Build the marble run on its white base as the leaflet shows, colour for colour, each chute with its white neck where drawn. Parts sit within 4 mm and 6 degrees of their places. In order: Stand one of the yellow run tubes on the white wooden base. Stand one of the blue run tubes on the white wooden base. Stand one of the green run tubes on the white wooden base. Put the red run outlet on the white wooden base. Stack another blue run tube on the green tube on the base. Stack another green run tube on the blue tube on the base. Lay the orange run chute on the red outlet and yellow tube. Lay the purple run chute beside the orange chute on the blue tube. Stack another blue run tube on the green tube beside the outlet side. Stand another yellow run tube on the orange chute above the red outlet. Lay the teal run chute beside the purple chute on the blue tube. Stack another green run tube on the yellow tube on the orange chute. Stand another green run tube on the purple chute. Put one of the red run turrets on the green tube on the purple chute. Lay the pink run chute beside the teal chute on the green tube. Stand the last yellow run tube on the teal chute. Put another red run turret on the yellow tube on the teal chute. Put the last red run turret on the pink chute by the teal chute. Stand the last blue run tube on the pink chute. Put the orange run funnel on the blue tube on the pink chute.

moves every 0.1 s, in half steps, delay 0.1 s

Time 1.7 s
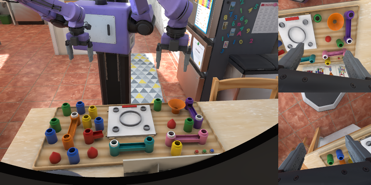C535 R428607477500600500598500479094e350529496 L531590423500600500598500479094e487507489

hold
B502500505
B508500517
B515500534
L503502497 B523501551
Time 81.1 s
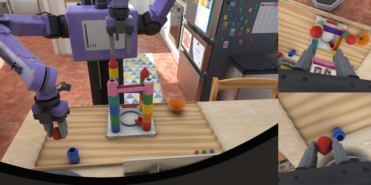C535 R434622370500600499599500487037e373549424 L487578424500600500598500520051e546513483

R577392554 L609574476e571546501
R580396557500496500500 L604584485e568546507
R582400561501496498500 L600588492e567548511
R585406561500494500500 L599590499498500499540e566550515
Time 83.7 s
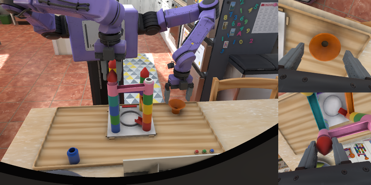C535 R476591399500600500600500494037e398533429 L545638434500600500598500520093e583550501

R500514500500500500513
hold
hold
R500498500
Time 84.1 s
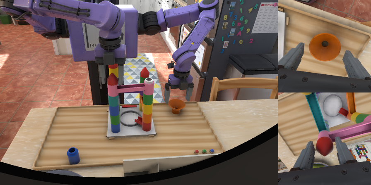C535 R476593399500600500600500494050e398533428 L545638434500600500598500520093e583550501

R500490500
R498462499
R495432496498498499500
R483408483496496499500
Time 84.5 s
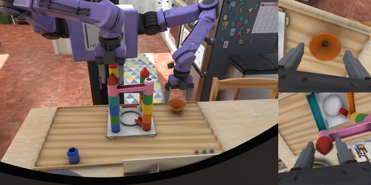C535 R476590399500600500600500494050e398531429 L545638434500600500598500520093e583550501

R468408467493492499500
R450456445492492501500
R437516432492490501500
R433572425492490501500
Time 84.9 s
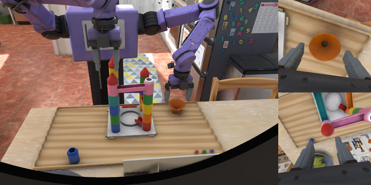C535 R470578393500600496600499498050e394528431 L545638434500600500598500520093e583550501

R437598429492488501500
R442608436490488499500
R447610443489488501500
R450612445489488501500
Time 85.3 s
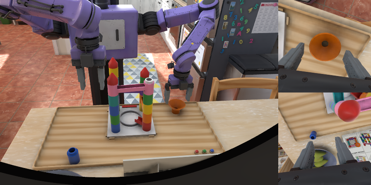C535 R460594381501600491600499505050e385536427 L545638434500600500598500520093e583550501

R451616447490488499500
R452618445489488498500
R454618446489490498500
R456616451489490498500
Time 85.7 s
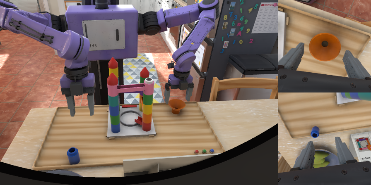C535 R451614372502599485599500512050e380545424 L545638434500600500598500520093e583550501

R459612453490490499500
R463598460491490498500
R471580467491492498500
R482550479494494498500
